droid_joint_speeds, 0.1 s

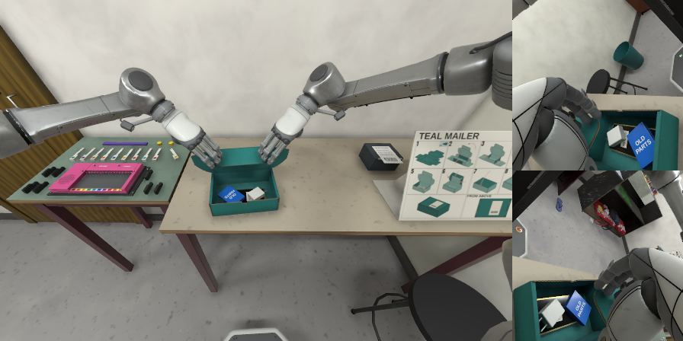R joints 104 56 -117 87 -13 60 48, 601 -92 1063, 21 28 -94, -74 67 4, 83, tips 11 1 134, 25 100 135, 6 101 135, -11 101 132. L joints 77 63 -74 88 -44 70 73, 587 141 1063, 24 -25 -94, 65 76 -4, 83, tips 11 -2 134, 25 -100 135, 6 -102 135, -11 -101 132. Torso joints 720. Base. Camera 138 -3 1423, 73 -3 -69, -5 -100 0

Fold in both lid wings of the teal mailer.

[-0.29, -0.19, 0.07, -0.50, 0.28, 0.67, -0.26, 0.21, 0.000, 0.000, 0.000, 0.000, 0.000, 0.000, 0.000, 0.000, 0.000, 0.000, 0.000, 0.000, -0.18, -0.19, 0.04, -0.43, 0.37, 0.45, -0.38, 0.21, 0.000, 0.000, 0.000, 0.000, 0.000, 0.000, 0.000, 0.000, 0.000, 0.000, 0.000, 0.000, 0.000, 0.000, 0.000, 0.00]
